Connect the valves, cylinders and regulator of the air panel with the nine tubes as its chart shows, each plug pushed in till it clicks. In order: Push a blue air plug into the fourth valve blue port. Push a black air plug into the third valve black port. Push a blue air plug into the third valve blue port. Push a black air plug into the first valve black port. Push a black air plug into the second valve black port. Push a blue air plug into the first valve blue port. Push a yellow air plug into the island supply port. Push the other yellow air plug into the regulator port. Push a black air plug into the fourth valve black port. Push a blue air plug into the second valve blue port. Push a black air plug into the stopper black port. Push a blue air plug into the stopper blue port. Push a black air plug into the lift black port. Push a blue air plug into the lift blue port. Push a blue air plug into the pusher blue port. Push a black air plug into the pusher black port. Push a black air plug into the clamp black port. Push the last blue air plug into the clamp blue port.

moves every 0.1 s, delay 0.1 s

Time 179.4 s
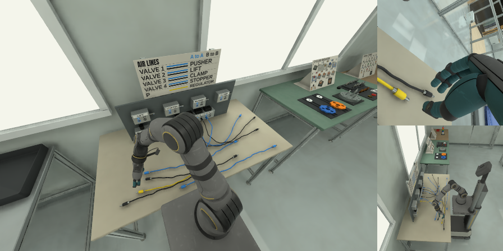C546 R435664306472596495504496400023t513522604i520557606m506557605e491567305

R498548493495489503500
R500535497
R501520499499497501500
hold
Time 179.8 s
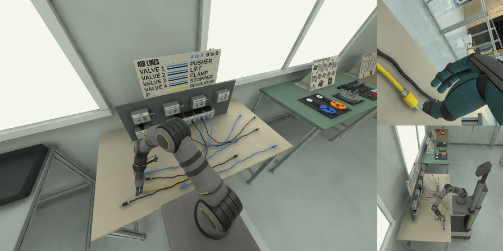C546 R434678303470594486516490402023t513522604i520557606m506557605e486577311

hold
hold
hold
R501504501500499500500
R501509502
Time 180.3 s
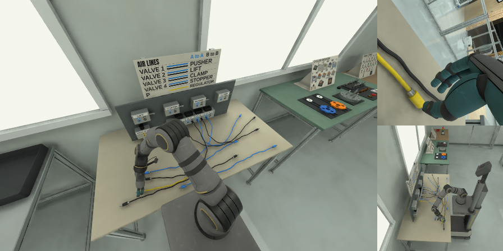C546 R434679303470594485517490402023t513522604i520557606m506557605e486577312

R501516502500498500500e498512509
R501519502501498500500e500516513
R501518501e502516514
R501515501
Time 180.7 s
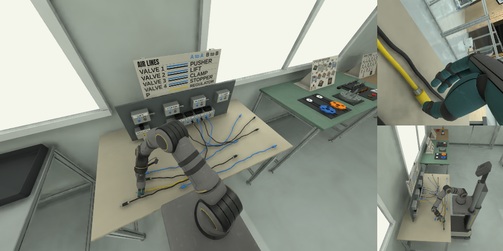C546 R434684304471595485519491402023t513522604i520557606m506557605e485582315

hold
hold
hold
hold
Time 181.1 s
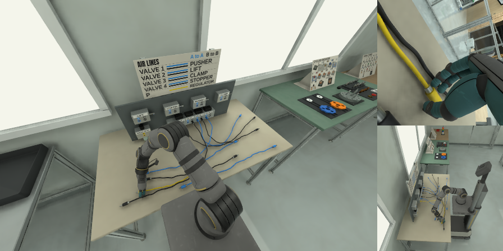C546 R434687304471595486520491402023t512522604i520557606m506557605e485583316

Rt500502500i500496500m500498500
Rt500504500i500494500m500495500
Ri500494500
Rt501504500i500494500m500495500
Rt501504500i500493499m500495500
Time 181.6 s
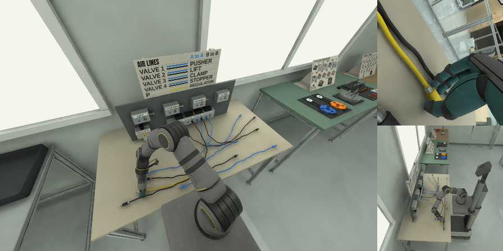C546 R434687304471595485520491402015t512525604i520553606m506553605e485583316

Rt500504500i500492499m500495500
Rt500499500i500497499m500495500
Rt501507498i499495498m500498499
Rt502516495i498492497m499495497
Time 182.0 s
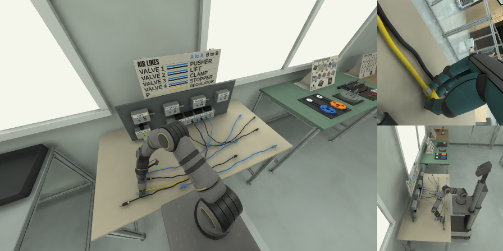C546 R434687304471595485520491402011t512525605i521549606m506549606e485583316

Rt503522492i498490496m499493496
Ri498489496m499492496
R501497501i498488496
R501491501e507496503
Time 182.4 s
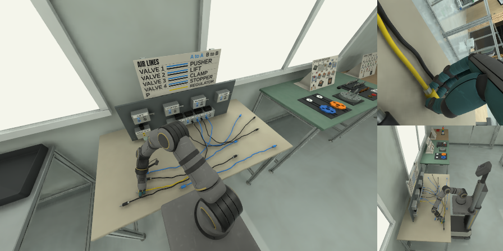C546 R434687304471595485520491402009t512528604i521549606m505549605e485583316

R501479501500501500500e513488502
R500466502500504500500t502514496i497491497m500495498
R500455505500509500500
R500449508501515500500t502514495
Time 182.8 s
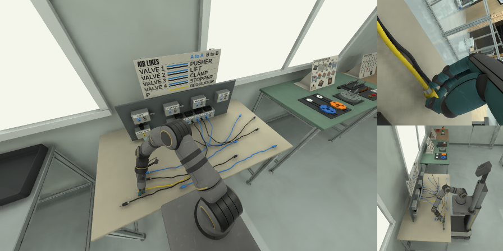C546 R434681304471595486518491402008t512527604i521549606m505549605e490578316

R500445510501520500500
R500446513502524500500
R499454521502526500500t502515495i498490496
R499465531502527500500t502517494i498489496m500494497
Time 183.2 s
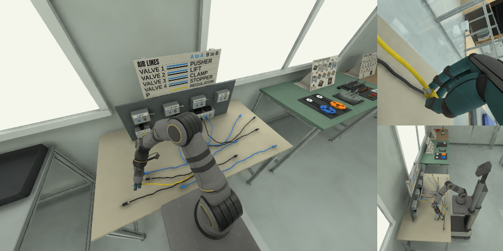C546 R434663308468595496494493400008t512528604i521549606m505549605e498566310

R498478542501527500500t502515495i498490496m500495498
R497488550501526500500t502514495i498491497
R496495556501527500500
R495499558502527500500
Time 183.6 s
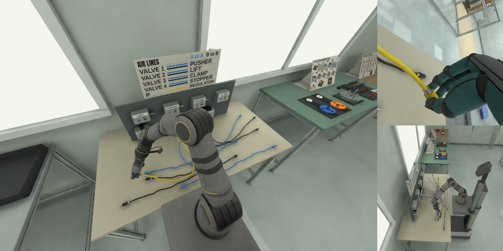C546 R433658320469595505470495405008t512527604i521549606m506549605e503564309

R495499559502527500500
R495499559502527500500t502516495i497490496e499507508
R496499559502527500500t503517494i497489496m499494497
R496500559503527500500t503519493i497488495m499493497
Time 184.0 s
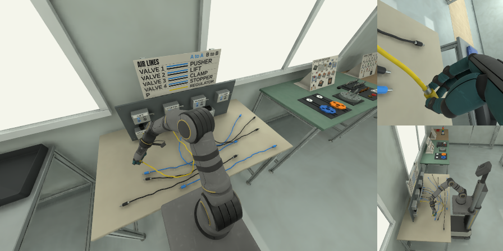C546 R432657338472595515444496417008t512527604i521549606m505549605e503566312

R496500559503527499500t503520492
R495500559503527500500m500493497
R495501557502527500500
R495504554502526500500
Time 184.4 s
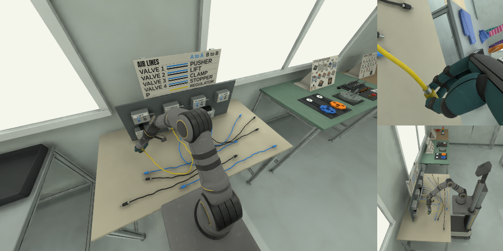C546 R430658356478594524423498436008t512528604i520549606m505548605e502569315

R494511546502523500500
R494519538502520500500
R493524531502514500500
R492525526
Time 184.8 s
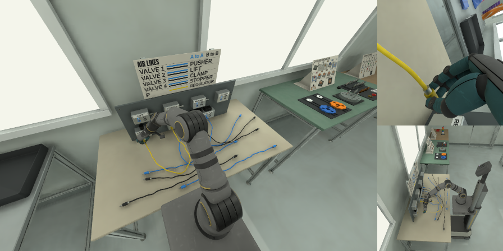C546 R429661370485594530410499456008t512528604i521549606m505548605e499575319

R493521521501504500500
R494515515
R497509509
Rt503514495i498490496m500496498
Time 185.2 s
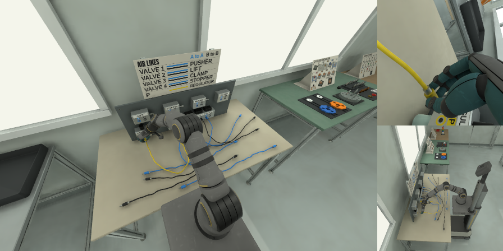C546 R427667376487594532408500461008t512528604i521549606m505548605e497581322

R500501502
hold
hold
hold
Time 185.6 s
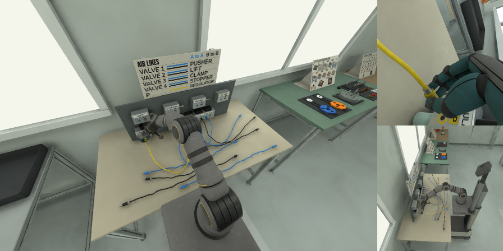C546 R426668377487594532408500461008t513528604i521549606m506549605e497582322

R499500502500501500500
R498501504500503500500
R497503507500505500500
R496504509501506501500
R495504510501505501500
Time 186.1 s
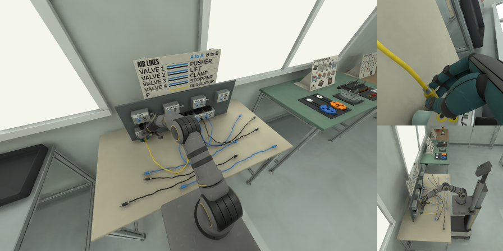C546 R425669379488594533406500465008t513528604i521549606m506549605e496583323

R496503510501504500500
R496501510
R497500509500501500500
R497499507
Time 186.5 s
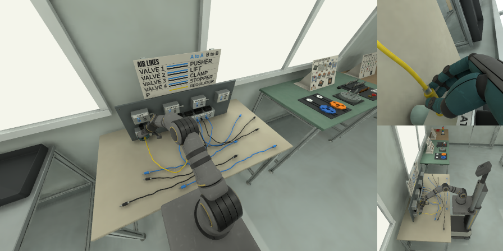C546 R424670382489593534405500468008t513528604i521549606m506549605e494585323

R498499506
hold
hold
Rt502516494i497489496m499495498
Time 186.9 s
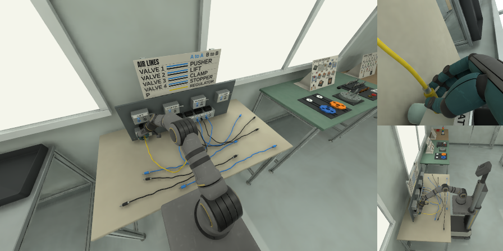C546 R423670383488594533405500468008t513528604i521549606m506549604e494587324

Rt502518493i497488495m499494497
Rt502520492i496487495m499493497
hold
Rt503523491i496485494m499491497
R500500505500499500500t504528487i497482492m499489495
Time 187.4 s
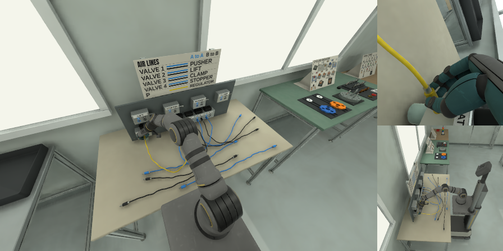C546 R423670383488594533405500468008t513528604i519549606m505548605e494587324

R500500509500498500500m499488494
R500500512t503528486i496481492
R499500514500497500500t502529486i492482492
R499500515500497500500
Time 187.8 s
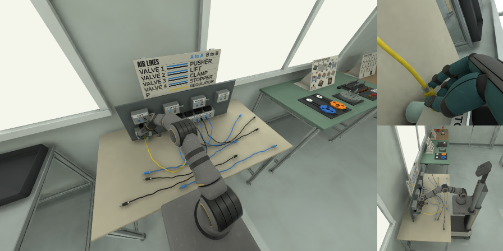C546 R423669385488594533406500465007t515529604i519550606m503548605e493589325

R500500516501497500500
R500501514
R500501511i492484493m501487493
R499501506501502500500
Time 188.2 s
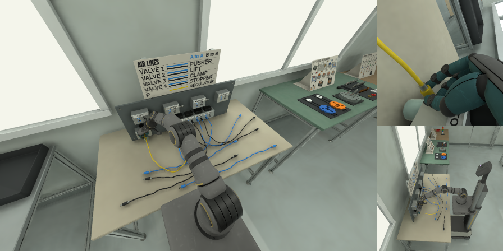C546 R422669387487594532407500462007t517529604i524549606m504548605e492593327

R499502501501504500500
R500502499501505500500
Rt502520490m499488493
Rt502521490
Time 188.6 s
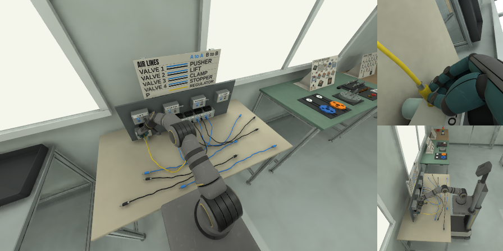C546 R422669386488593533406500466001t514534602i519548606m506548604e493590325

Rt502522489
R501504501
Rt503520490i498487494m498492496
Rt502516493i498487495m499497500
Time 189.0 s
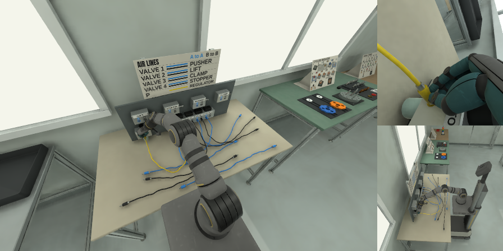C546 R422668386488593534406500467000t513535602i519546605m505541601e493590325

Rt501510496i499491497m500499500
Rt500504499i499497499
Rt500500499i499501500m500501499
Rt500499500m500502500
Rt500498500i499502500m501502500
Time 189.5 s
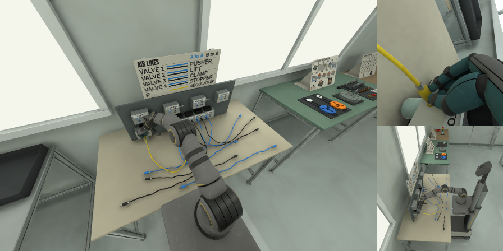C546 R422669386488593534406500467000t513534602i519548606m505542601e493590325

Rt500498500i500502499m501503500
Rt500493501i500506500m501507501
Rt500489502i501508499m500512503
Rt500487503i501508500m500514505
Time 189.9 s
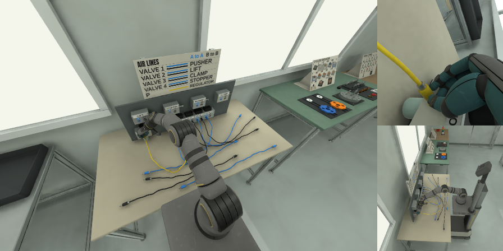C546 R422669386488593534406500467013t512526603i519555605m506548601e493590325

Ri501503500m499516506
Rt500498501m499507503
R501499498500498500500i500499500
R502500497500496500500
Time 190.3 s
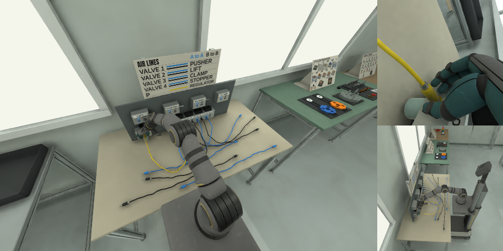C546 R423670386488594533406500466023t512521605i520557605m505557605e493590325

R503500495500495500500
R504501494500495500500m500499500
hold
Rm500498499
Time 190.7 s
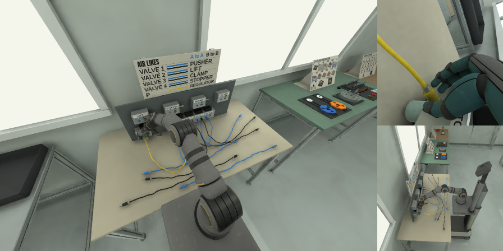C546 R423670384487593533408500462022t512522605i520557605m505557606e494590325

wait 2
Rt500504499i500498500m500498500
Rt500506499i500496500m500496500
Rt500506500i500496500
Ri500495500m500496500
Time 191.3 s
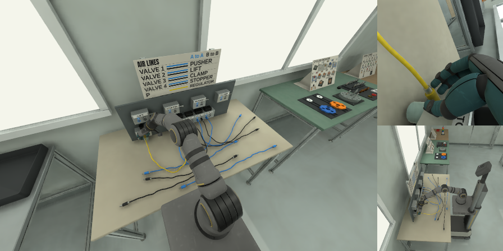C546 R423670384486594533408500461015t513526604i520554605m505554605e494590325

Rt500499500i500495500m500496500
Ri500497500m500496500
Ri500501500m500495500
Rt501508498i499497499m500498499
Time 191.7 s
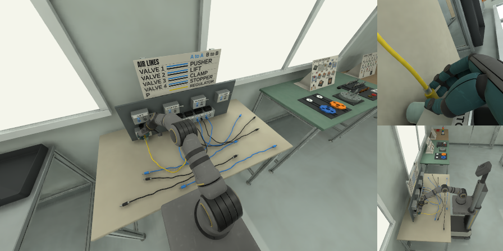C546 R423670384486594533408500461012t512525604i520551606m505549606e494590325

Rt502520493i498490496m500493496
Rt504530487i497484494m499488493
R501500501t504531485i497483493m499486492
R501500503500499500500t504527487i498485494m500487493
R501500506500498500500t503522491i498487495m501489495
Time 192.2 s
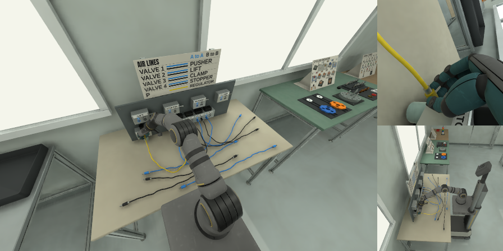C546 R423670384486594533408500461007t512530604i519550605m503549605e494590325

R501501508500497500500t503524489i498486494m500488494
R501501510500497500500t503527486i497484493m498486492
R500501512500497500500t503529485i497483492
R500501513
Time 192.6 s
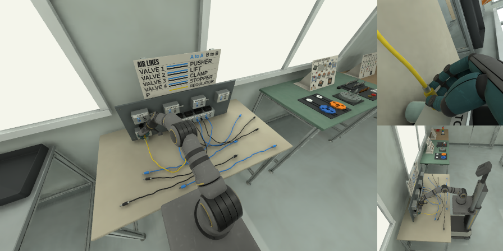C546 R423670386485594532409500458007t515530604i522551605m504549605e493592327

R500502512500498500500t501527486i495482492
R500502509501500500500m501485492
R500502505501502500500
R500502500501504500500t501528485i494483493m501486493
